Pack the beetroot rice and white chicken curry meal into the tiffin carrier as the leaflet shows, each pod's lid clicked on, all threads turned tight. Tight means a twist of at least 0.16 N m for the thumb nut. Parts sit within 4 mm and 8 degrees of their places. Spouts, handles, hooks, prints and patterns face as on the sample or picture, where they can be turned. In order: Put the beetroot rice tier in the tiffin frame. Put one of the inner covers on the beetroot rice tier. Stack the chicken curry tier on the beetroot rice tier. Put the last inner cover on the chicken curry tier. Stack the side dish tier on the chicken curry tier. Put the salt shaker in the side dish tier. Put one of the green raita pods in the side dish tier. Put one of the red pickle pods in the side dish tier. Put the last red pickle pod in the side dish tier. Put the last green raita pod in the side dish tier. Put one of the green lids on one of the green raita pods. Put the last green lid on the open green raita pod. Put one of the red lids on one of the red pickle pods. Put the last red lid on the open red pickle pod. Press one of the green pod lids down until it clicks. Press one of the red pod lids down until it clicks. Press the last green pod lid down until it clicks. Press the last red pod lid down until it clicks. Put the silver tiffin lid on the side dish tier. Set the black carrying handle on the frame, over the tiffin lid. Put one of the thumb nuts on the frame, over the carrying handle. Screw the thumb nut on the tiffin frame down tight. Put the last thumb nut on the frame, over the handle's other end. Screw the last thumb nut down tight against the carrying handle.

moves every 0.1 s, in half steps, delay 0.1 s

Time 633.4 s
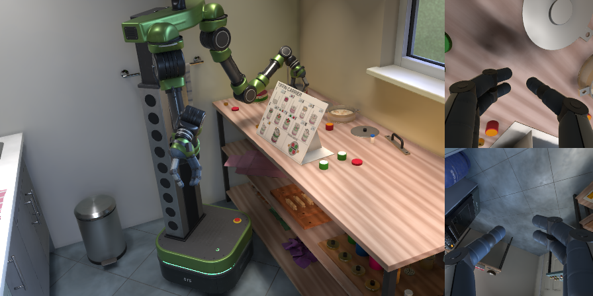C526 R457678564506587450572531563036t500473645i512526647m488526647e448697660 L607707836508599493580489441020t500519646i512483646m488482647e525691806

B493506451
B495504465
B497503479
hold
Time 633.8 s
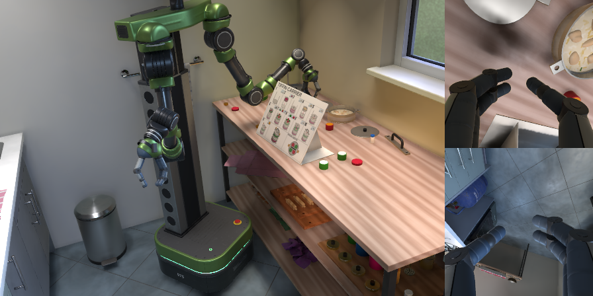C526 R428678568499586450580531551036t500473645i512526647m488526647e435697665 L618707815507599492570489430020t500519646i512483646m488482647e532691798

hold
hold
hold
hold
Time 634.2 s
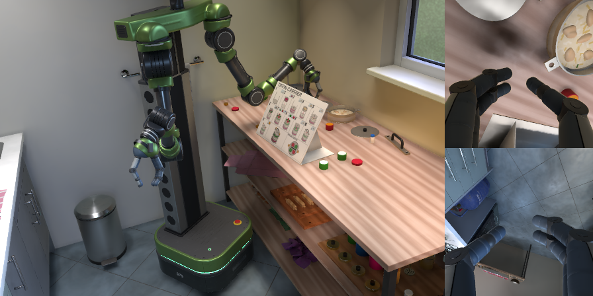C526 R426678569498586450581531550036t500473645i512526647m488526647e434697665 L619707813507599491570489429020t500519646i512483646m488482647e533691797

L515498503497508497500
L536500505495518494500
L572504509489532491500
L598508513485544489500
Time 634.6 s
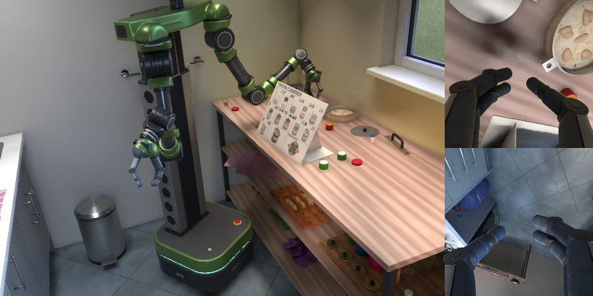C526 R426678569498586450581531550036t500473645i512526647m488526647e434697665 L622707814508599490566487426020t500519646i512483646m488482647e535690798

L611514515482550489500
L608520515482550489500
L587522512485542489500
L563522509488532492500
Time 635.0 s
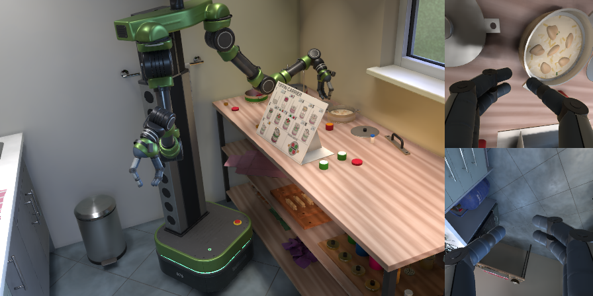C526 R426678569498586450581531550036t500473645i512526647m488526647e434697665 L640710816509597478542476412020t500519646i512483646m488482647e552677807

L535514504492520494500
L514506501
hold
hold
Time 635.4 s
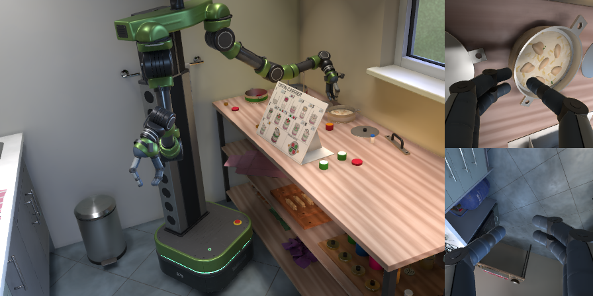C526 R426678569498586450581531550036t500473645i512526647m488526647e434697666 L649714817508595470527469409020t500519646i512483646m488482647e562665811

hold
L500514497
L500530494500502500500
L499548493
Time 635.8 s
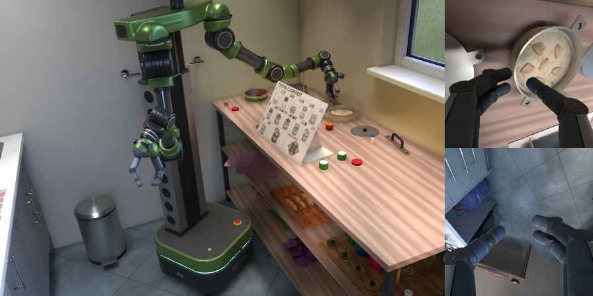C526 R426678569498586450581531550036t500473645i512526647m488526647e434697666 L649714817509595470527469409020t500519646i512483646m488482647e562665811

L500556494
L499548496
L500530497502500499500
L499512498
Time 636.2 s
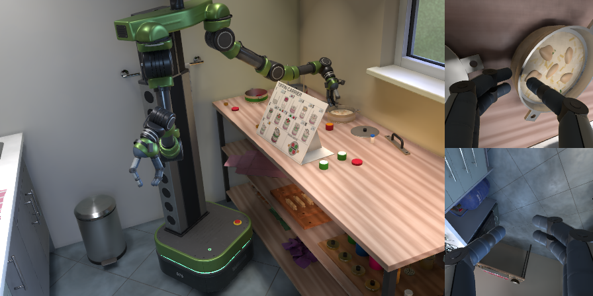C526 R426678569498586450581531550036t500473645i512526647m488526647e434697666 L650724816508595470526469409020t500519646i512483646m488482647e563664812

L497504500
hold
hold
hold
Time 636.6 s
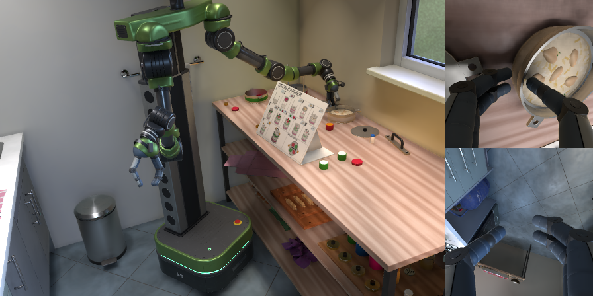C526 R426678569498586450581531550036t500473645i512526647m488526647e434697666 L650726816508595471526470408020t500519646i512483646m488482647e563664811

hold
hold
L497496497
hold
hold
L497496500
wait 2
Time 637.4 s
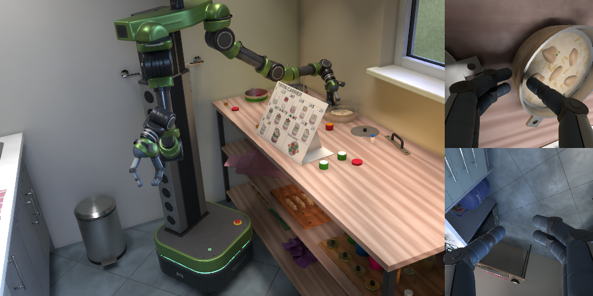C526 R426678569498586450581531550036t500473645i512526647m488526647e434697666 L650726815508595471526470408020t500519646i512483646m488482647e563664811

hold
Lt500495500i500504501m500506500
hold
Lt500494500i500505500m500506500
Lt500494500i500506500m500506500
Lt500494500i500506500m500506500
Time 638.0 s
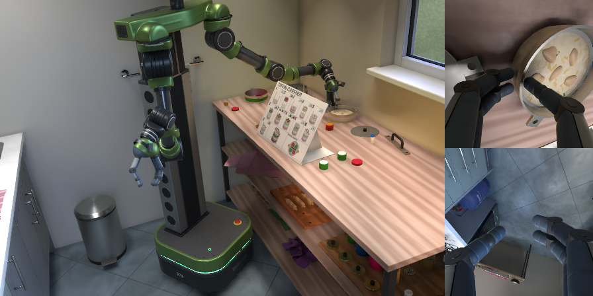C526 R426678569498586450581531550036t500473645i512526647m488526647e434697666 L650726815508595471526470408010t500514646i512486647m488487647e563664811

Lt500494500i500506500m500506500
Lt500495499i500506499m500506499
Lt500492496i500507497m500508496
Lt500476485i500519490m500520489
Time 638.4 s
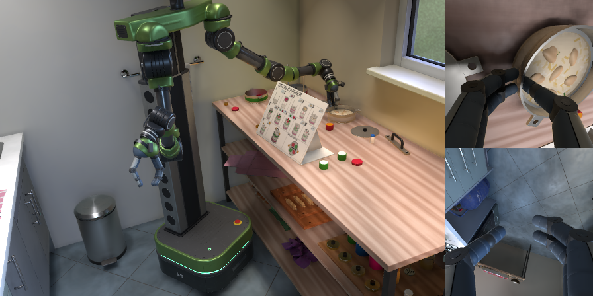C526 R426678569498586450581531550036t500473645i512526647m488526647e434697666 L650725815508595471526470408000t500509646i512492647m488492648e563664811

Lt500464472i500529481m500530480
L497494500t500462469i500531479m500532478
L497486500i500531480m500532479
L497476500
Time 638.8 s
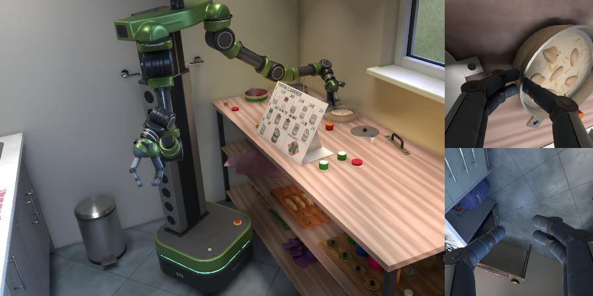C526 R426678569498586450581531550036t500473645i512526647m488526647e434697666 L649726815508595471526470408000t500507644i512493646m488494646e563664811

L496462501
L493450504499498498500
L487436509497494500500
L477424520497490500500
